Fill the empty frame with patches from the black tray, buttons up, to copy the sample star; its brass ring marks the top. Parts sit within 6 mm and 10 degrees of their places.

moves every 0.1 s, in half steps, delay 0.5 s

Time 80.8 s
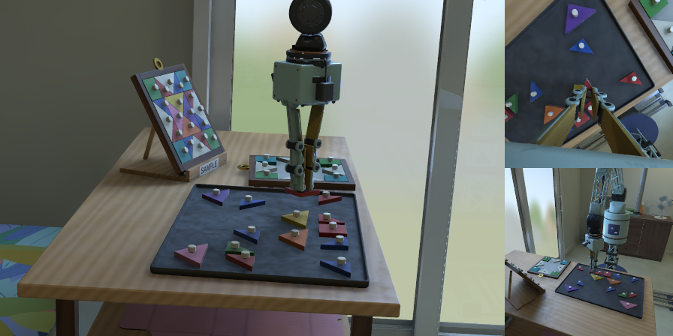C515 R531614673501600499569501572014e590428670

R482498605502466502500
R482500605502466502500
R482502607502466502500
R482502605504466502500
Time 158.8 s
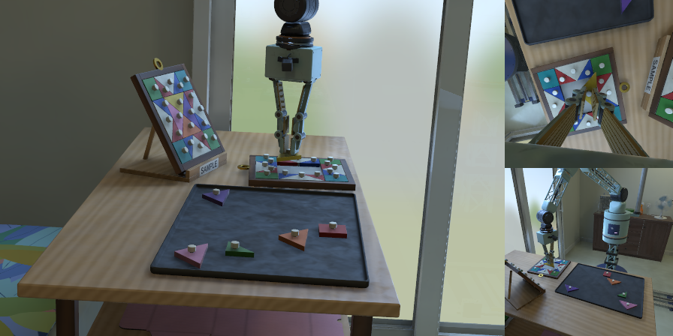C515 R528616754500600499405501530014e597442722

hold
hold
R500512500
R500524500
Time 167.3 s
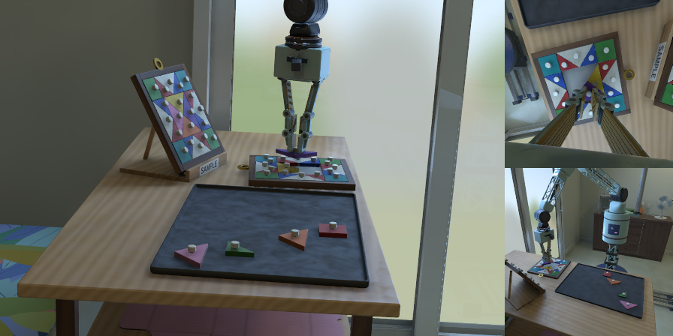C515 R534617764499600499405499532014e600441729

hold
hold
R500512498
R500522498
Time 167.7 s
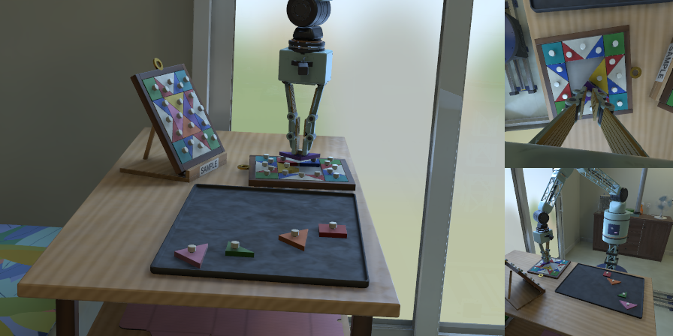C515 R536619766500600500404500526014e601442730

R500528500
R500524502
R496516502
R494512503
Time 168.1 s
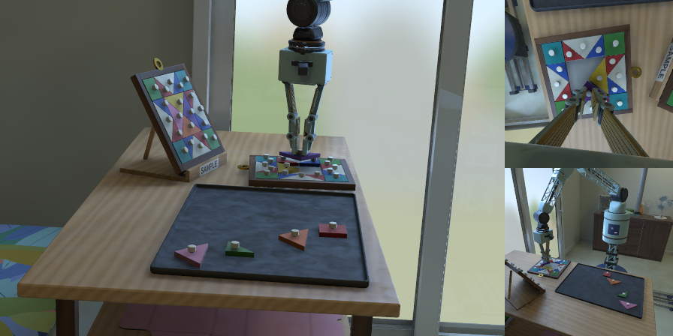C515 R536620766500600500404500526014e600443730

hold
R500506500500500500511
hold
hold
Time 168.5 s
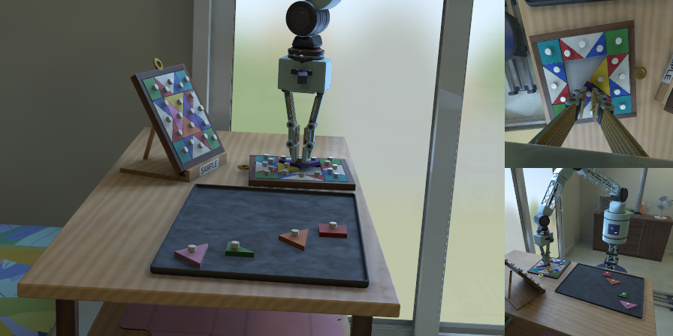C515 R535625766500600500404500526014e599447731

hold
hold
hold
R500480500
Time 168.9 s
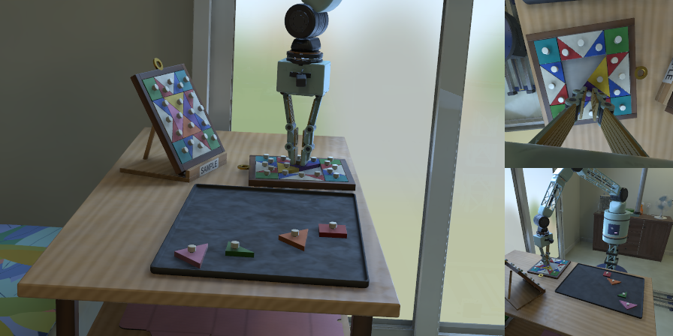C515 R535626766500600500404500526019e598448731

R498460498
R494454485
R488464467
R481474444
R477482424
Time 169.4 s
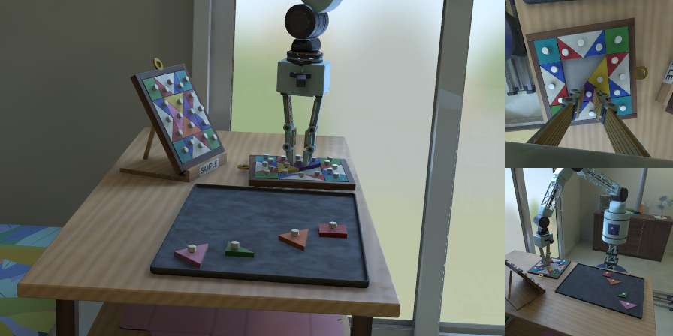C515 R535626766500600500404500526025e599447731

R469492407
R466498397
R466500393
R468500393
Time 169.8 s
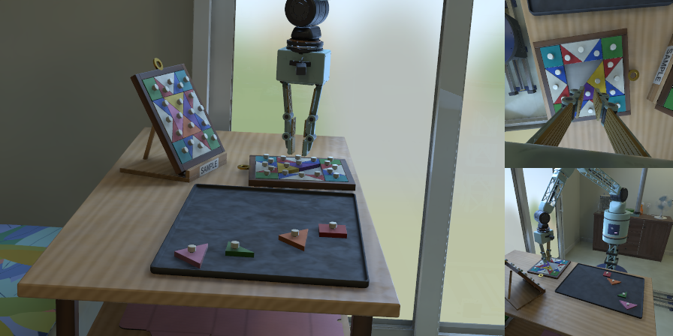C515 R533617761500600500404500526025e599440725

R466500395
R466500395
R466500395
R466500393
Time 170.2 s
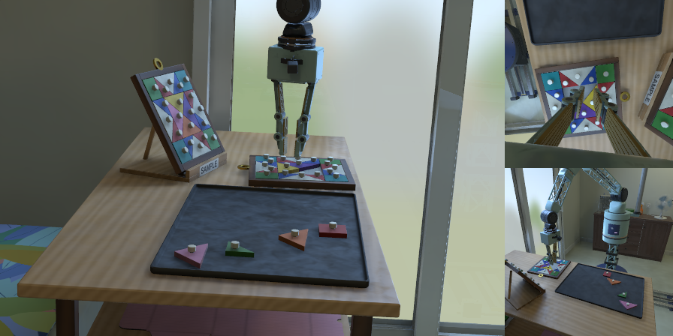C515 R527615741500600501404500526025e594438711

R466500393
R468502395
R468500395
R466500395
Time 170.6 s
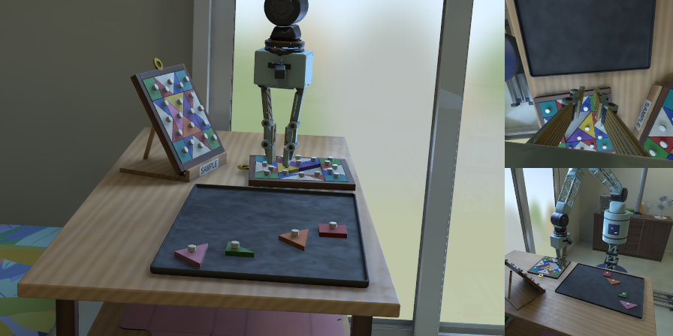C515 R520615718501600501404500526025e589438696

R466500395
R466500393
R466500393
R466500395
